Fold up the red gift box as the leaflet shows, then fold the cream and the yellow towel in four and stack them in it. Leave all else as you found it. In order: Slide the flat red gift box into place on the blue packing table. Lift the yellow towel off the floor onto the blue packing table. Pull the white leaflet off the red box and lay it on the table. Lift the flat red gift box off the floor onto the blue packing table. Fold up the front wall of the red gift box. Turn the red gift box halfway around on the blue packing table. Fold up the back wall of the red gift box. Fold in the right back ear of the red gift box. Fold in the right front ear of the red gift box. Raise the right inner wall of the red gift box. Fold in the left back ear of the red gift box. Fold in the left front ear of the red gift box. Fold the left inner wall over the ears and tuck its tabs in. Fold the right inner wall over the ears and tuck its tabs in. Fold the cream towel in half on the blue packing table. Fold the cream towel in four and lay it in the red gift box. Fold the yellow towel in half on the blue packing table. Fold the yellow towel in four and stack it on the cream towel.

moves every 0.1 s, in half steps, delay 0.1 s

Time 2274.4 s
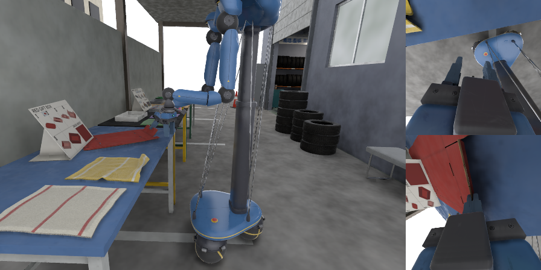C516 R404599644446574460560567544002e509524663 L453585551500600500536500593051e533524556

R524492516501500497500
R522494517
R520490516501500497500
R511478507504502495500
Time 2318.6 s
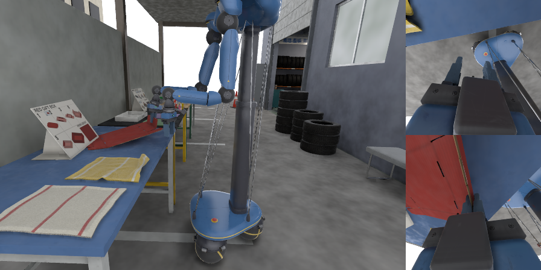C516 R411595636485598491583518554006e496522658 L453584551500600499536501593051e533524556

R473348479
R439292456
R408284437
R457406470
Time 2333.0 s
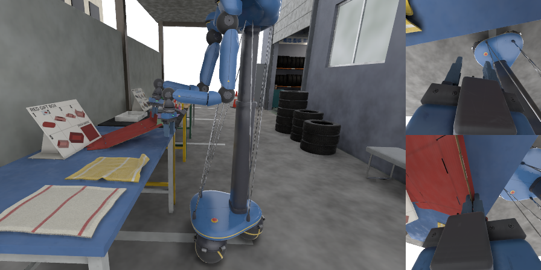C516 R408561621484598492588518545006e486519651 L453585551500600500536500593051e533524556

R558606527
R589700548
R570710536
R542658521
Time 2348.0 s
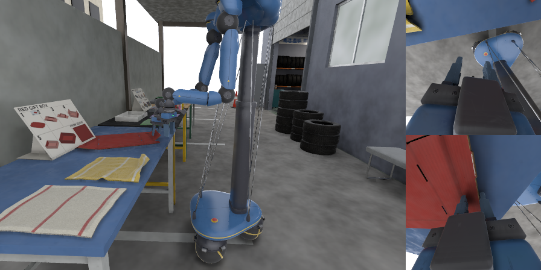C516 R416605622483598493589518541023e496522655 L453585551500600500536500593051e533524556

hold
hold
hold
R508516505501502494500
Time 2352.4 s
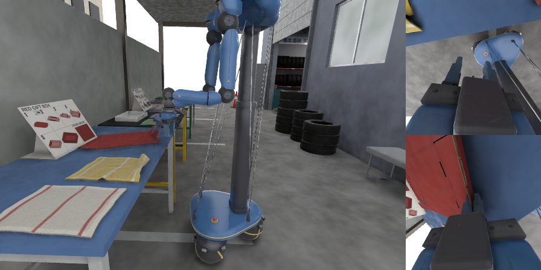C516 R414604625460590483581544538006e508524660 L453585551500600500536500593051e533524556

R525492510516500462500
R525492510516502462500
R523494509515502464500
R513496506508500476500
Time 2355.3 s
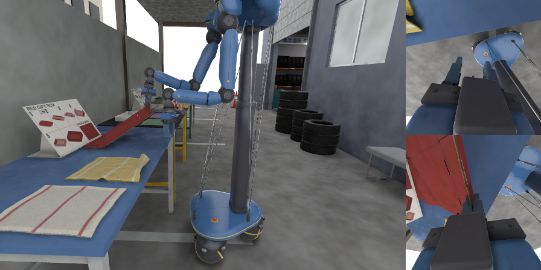C516 R406560621492600496590510542006e482517650 L453585550500600500536500593051e533524556

R570712536
R539644520
R499478498
R461336480
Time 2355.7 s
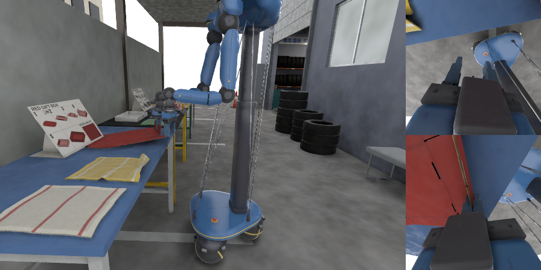C516 R418590627490599496590511542006e498523656 L453585551500600499536501593051e533524556

R423284461
R405294454
R473442487
R563620531
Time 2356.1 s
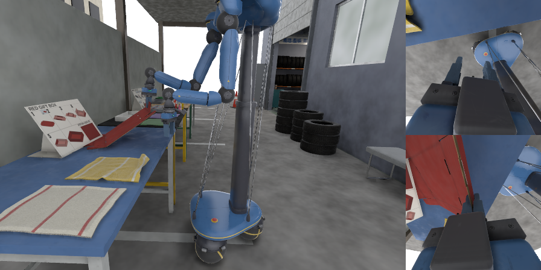C516 R405557620491600495590510542006e483518650 L453585550500600500536500593051e533524556

R587710544
R566714534
R531614516
R490442495
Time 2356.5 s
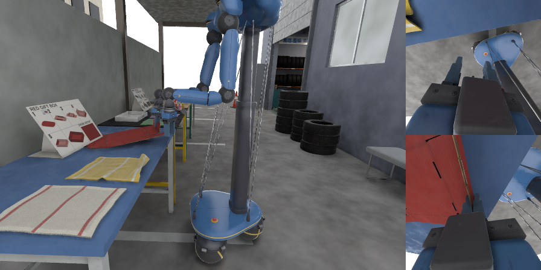C516 R420595627490599496590511542006e499523656 L454584551500600499536501593051e533524556

R452320476
R418280460
R417318458
R492480495
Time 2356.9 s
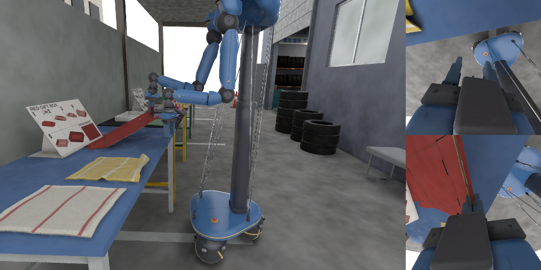C516 R405555620491599495590510542006e483517650 L453585550500600500536500593051e533524556

R572646535
R584714544
R560710531
R522584512
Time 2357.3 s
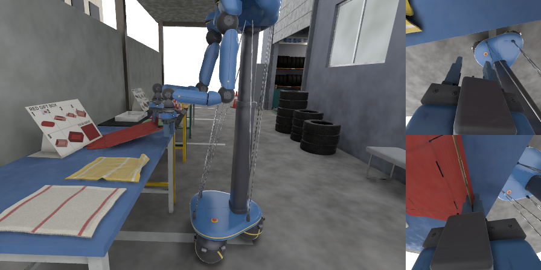C516 R417587626490599496590511542006e496522656 L453585551500600499536500593051e533525556

R486410492
R447306472
R412280454
R424344463
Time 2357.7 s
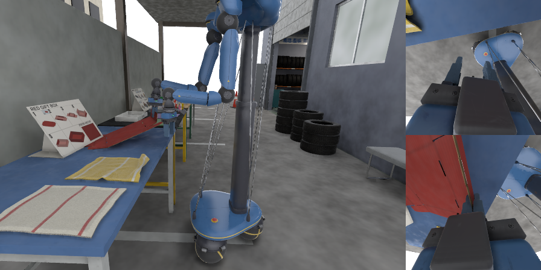C516 R409561622491599496590510542006e487519652 L453585551500600500536500593051e533524556

R511518507
R578666541
R581716541
R555696527
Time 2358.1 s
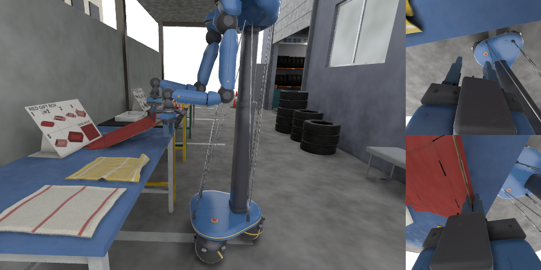C516 R415578625491599496590510542006e493521654 L453585550500600500536500593051e533525556

R514550508
R478380488
R439294468
R405276454
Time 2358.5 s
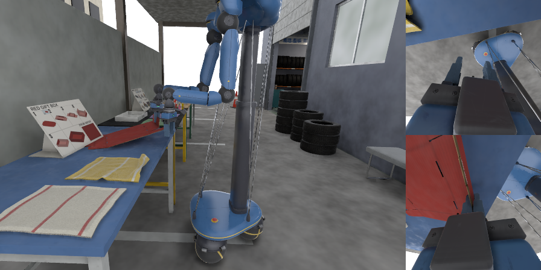C516 R413571624491599496590510542006e493521654 L453585551500600499536500593051e533524556

R439374470
R531558516
R583686542
R576714537
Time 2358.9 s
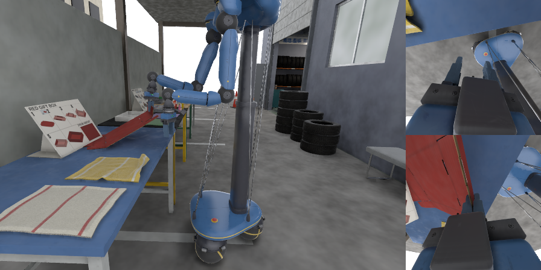C516 R414574624491600496590510542006e494522655 L453585550500600500536500593051e533525556

R547672525
R507514503
R470358483
R431286466
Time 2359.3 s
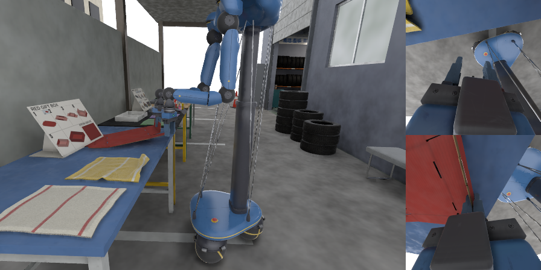C516 R417580626490599495590511542006e497522656 L453585551500600499536500593051e533524556

R402280453
R454406477
R548592524
R587700544
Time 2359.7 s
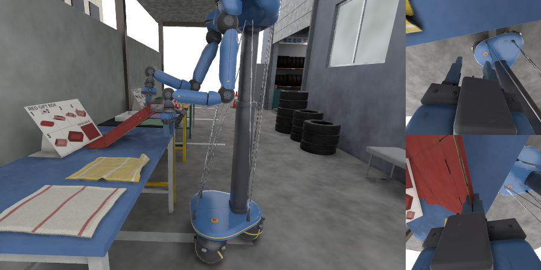C516 R410565622491600496590510542006e489520653 L453585550501600500536500593051e533525556

R570714536
R538644519
R499478498
R461338480
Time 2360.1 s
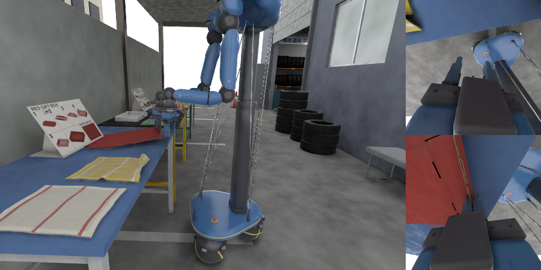C516 R420593627490599496590510542006e499523657 L454584551500600499536501593051e533524556

R424282463
R406294453
R473444487
R561620530
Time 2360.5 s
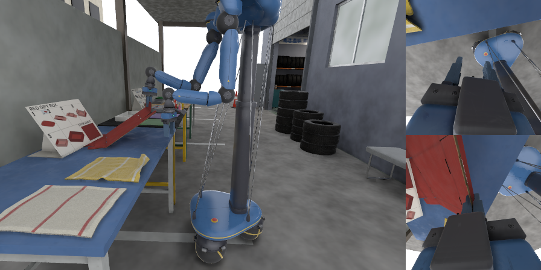C516 R404552620490599495590511542006e483518650 L453585550500600500536500593051e533524556

R587708544
R565714535
R539666520
R517580508
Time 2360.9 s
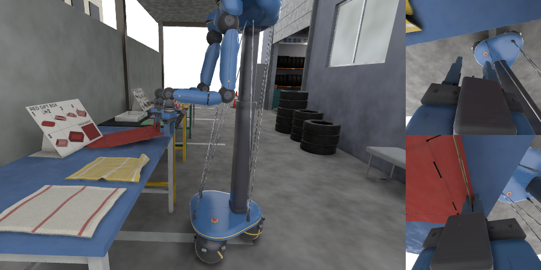C516 R420598628490599496590511542006e499523657 L454584551500600499536501593051e533524556

hold
hold
hold
hold
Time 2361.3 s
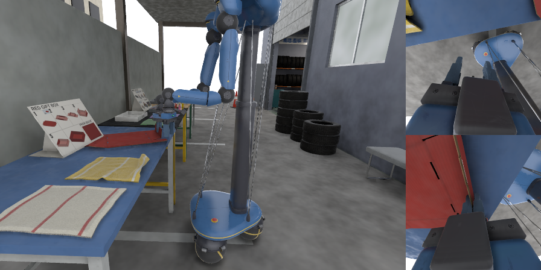C516 R421600628491599496590510542006e499523657 L453585550500600500536500593051e533524556

R483408492
R465316482
R436278467
R403278452
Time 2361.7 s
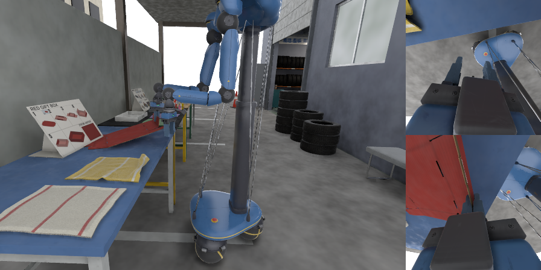C516 R413569624490599496590511542006e493521654 L453585551500600499536500593051e533524556

R445392473
R540576518
R586696543
R574720538
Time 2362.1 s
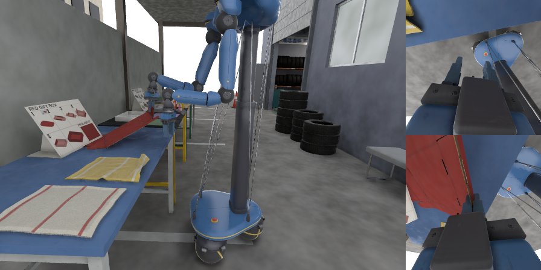C516 R414575624491600496590510542006e495522655 L452585550500600500536500593051e533525556

R543652523
R500484500
R462340481
R423284461
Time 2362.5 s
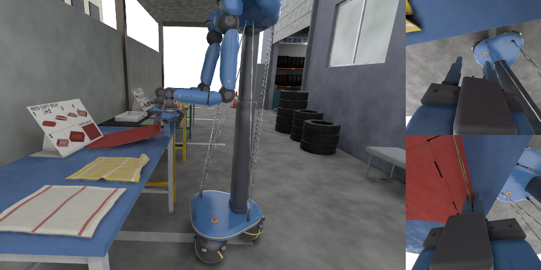C516 R416577626490599495590511542006e497522656 L453585551500600499536500593051e533524556

R406294453
R474444486
R563622531501500502500
R588712546
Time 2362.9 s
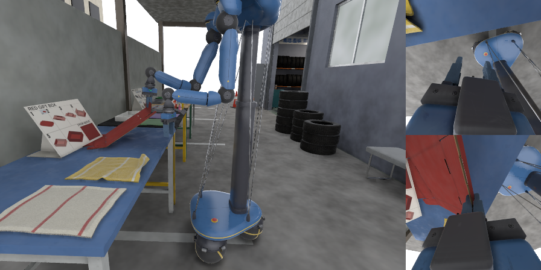C516 R411566623491600496590510542006e491521653 L452585550501600500536500593051e533525556

R567720535
R529606515
R489428493
R450312473
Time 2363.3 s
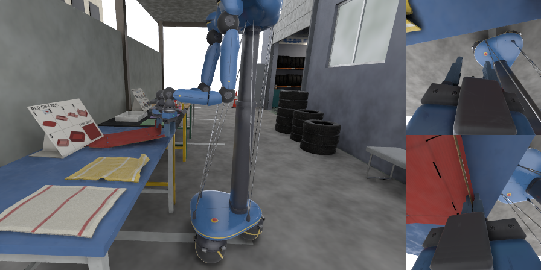C516 R419585627490599496590511542006e499523657 L453585551500600499536501593051e533524556

R413280456
R418328460
R503498501
R577658539
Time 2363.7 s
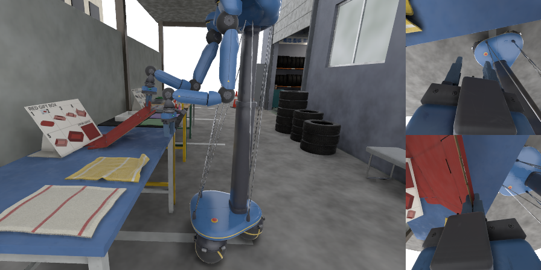C516 R408558621491600496590510542006e486519651 L453585550500600500536500593051e533524556

R583718542
R556702528
R516550506
R478376488
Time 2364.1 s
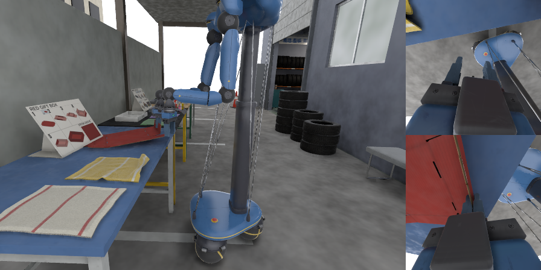C516 R420591627490599496590511542006e500523657 L454584551500600499536501593051e533524556

R434288466
R401276452
R445388473
R542574521
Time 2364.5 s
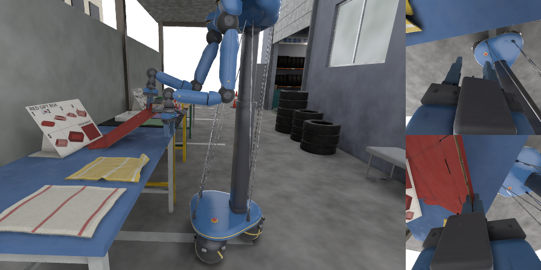C516 R406553620491599496590510542006e483517650 L453585550500600500536500593051e533524556

R587696544
R573720537
R542652521
R499478498
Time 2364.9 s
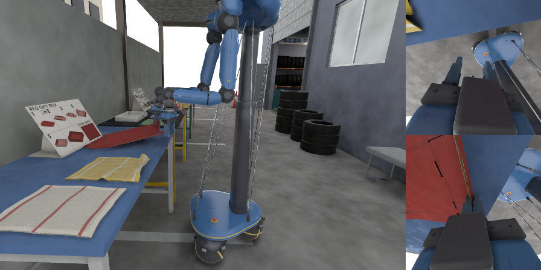C516 R420593628489599496590511542006e500523657 L454584551500600499536501593051e533524556

R460330478
R419276459
R407302455
R483462492
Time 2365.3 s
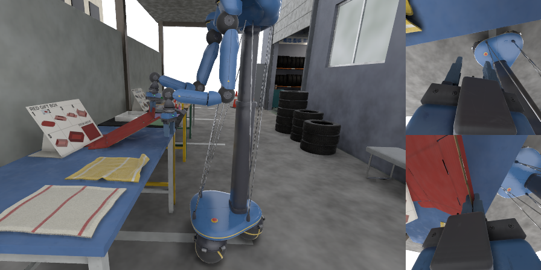C516 R406553620490599496590510542006e483518650 L453585550500600500536500593051e533524556

R568634533
R587714544
R564714533
R524586511
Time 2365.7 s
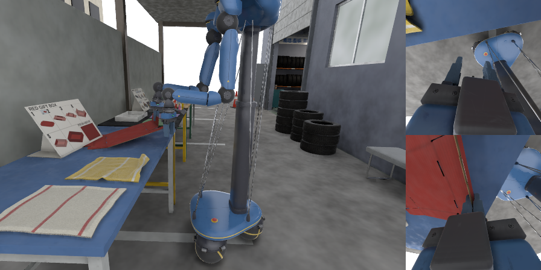C516 R419591627490599496590511542006e499523657 L453584551500600499536501593051e533524556

R482406490
R441298471
R407272455
R431354466
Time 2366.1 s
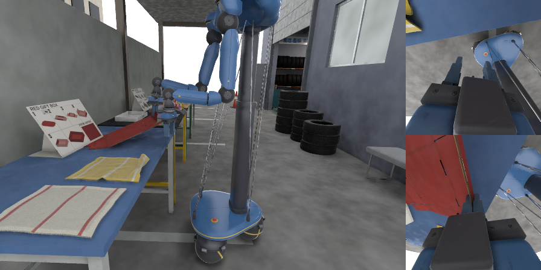C516 R409558622490599496590511542006e487519652 L453585551500600500536500593051e533524556

R521536510
R582678540
R580722540
R549678526
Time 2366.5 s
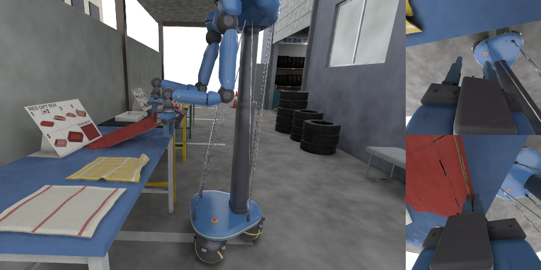C516 R418584626490599496590511542006e499523656 L453585551500600500536500593051e533525556

R507514503
R468352483
R427282463
R403286452
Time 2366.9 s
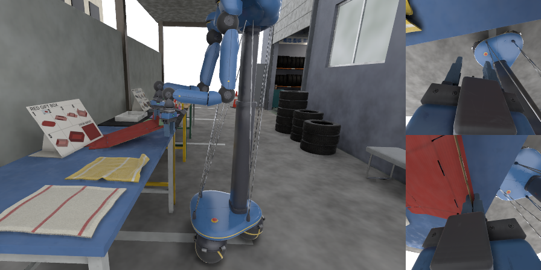C516 R415572625490599496590511542006e498522656 L453585551500600499536500593051e533524556

R456410478
R548586524
R587694544
R572716535
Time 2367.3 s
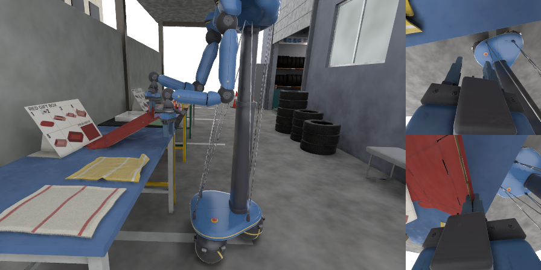C516 R415574625490599496590510542006e496522655 L453585550500600500536500593051e533525556

R541648519
R499476498
R458330479
R420282460
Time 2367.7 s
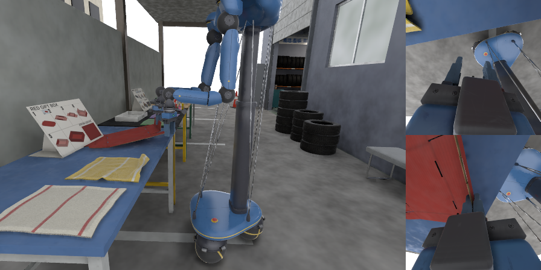C516 R417575626490599496590511542006e497522656 L453585551500600499536500593051e533524556

R407300455
R474444488
R561614530
R587704544
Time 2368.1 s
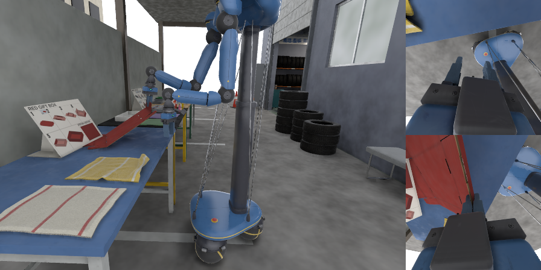C516 R412565623491600496590510542006e491521653 L452585550501600500536500593051e533525556

R566718534
R542672521
R519584507
R502522499
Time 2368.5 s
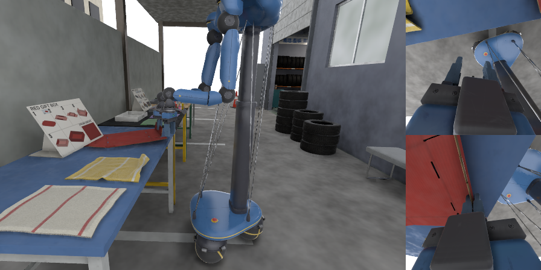C516 R422599628489599497590511542006e501523657 L453585551500600499536501593051e533524556

R499502498
hold
hold
hold
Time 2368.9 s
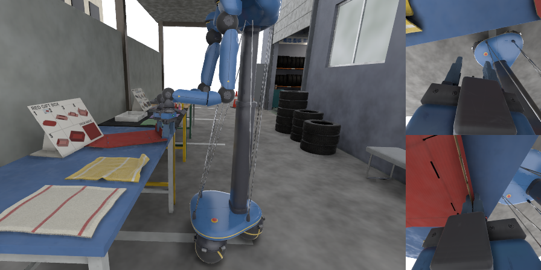C516 R422599628490599496590511542006e501523657 L453585551500600500536500593051e533524556

hold
R500500500
hold
hold
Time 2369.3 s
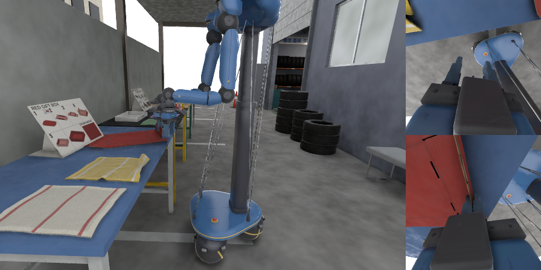C516 R422599628490599496590511542006e501523657 L453585551500600500536500593051e533524556

hold
R481402493
R462306481
R434276466
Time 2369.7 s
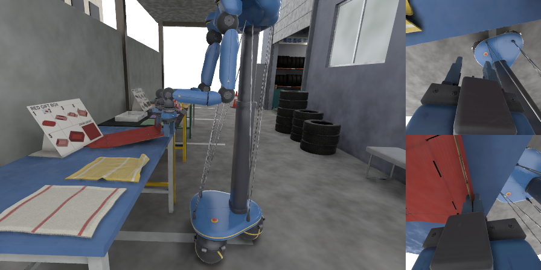C516 R419584627490599495590511542006e501523657 L453585551500600499536500593051e533525556

R406282453
R446394475
R538574519
R584690544
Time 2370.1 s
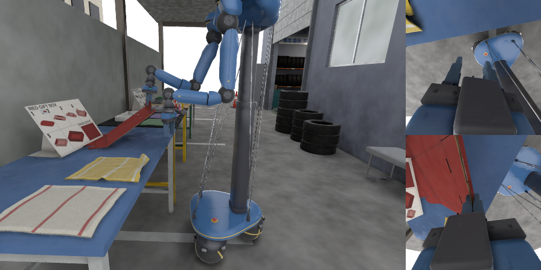C516 R407555621491599496590510542006e483517650 L453585550500600500536500593051e533524556

R577718539
R546664523
R503494501
R464340480
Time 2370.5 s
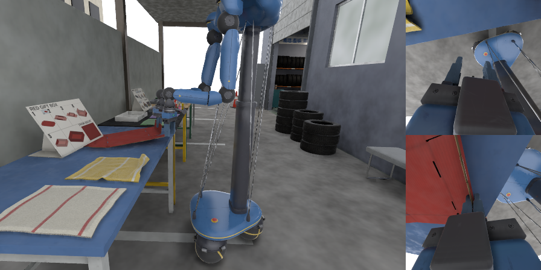C516 R421591628490599496590511542006e501523657 L454584551500600499536501593051e533524556

R426284462
R406292453
R465426482
R556602528
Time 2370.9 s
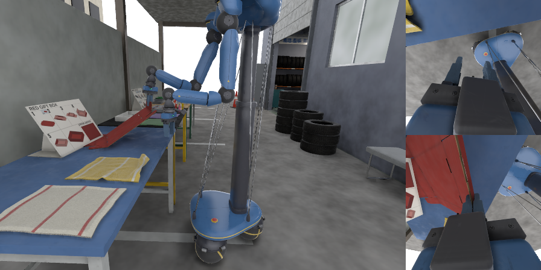C516 R406553621491599496590510542006e484518651 L453585550500600500536500593051e533524556

R588700546
R570720536
R537636517
R495458496
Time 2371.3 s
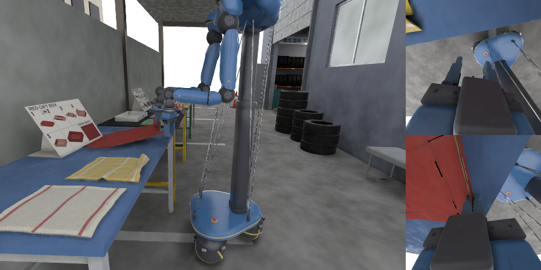C516 R421591628490599496590511542006e501523657 L454584551500600499536501593051e533524556

R454322477
R420282460
R413310456
R483464492
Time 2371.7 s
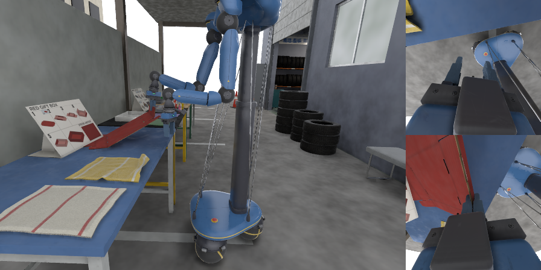C516 R407552621490599496590511542006e483518650 L453585550500600500536500593051e533524556

R566628534
R587708544
R566718534
R527604513
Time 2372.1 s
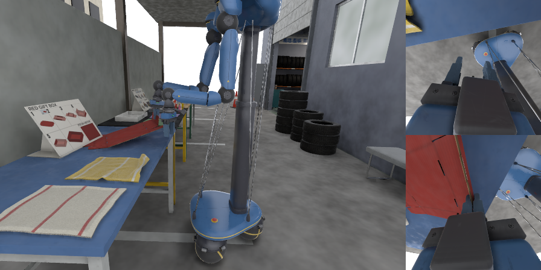C516 R420588628490599496590511542006e500523657 L453584551500600499536501593051e533524556

R487424491
R447306472
R414280457
R422334462
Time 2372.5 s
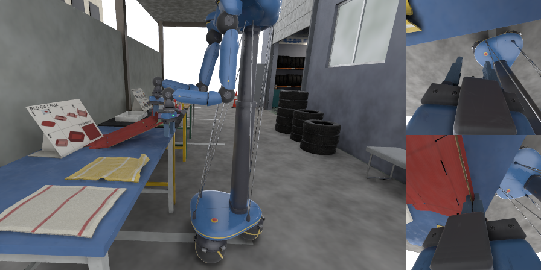C516 R410559623490599496590511542006e489520653 L453585551500600500536500593051e533524556

R503498501
R576652537
R584718544
R560708531
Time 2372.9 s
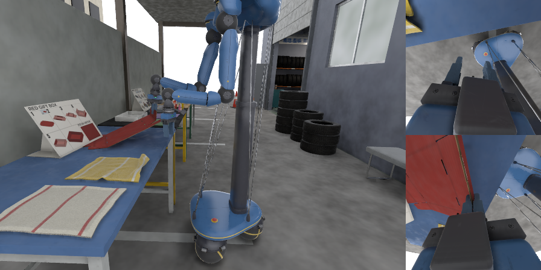C516 R418579626490599496590510542006e498523656 L453585551500600500536500593051e533525556

R517558508
R477378486
R434288466
R403280452
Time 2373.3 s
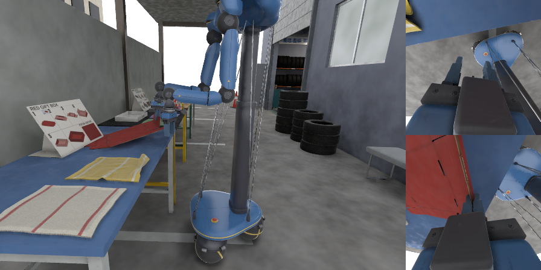C516 R415567625490599496590511542006e494522655 L453585551500600499536500593051e533524556

R441378471
R531554516
R584680544
R578722541
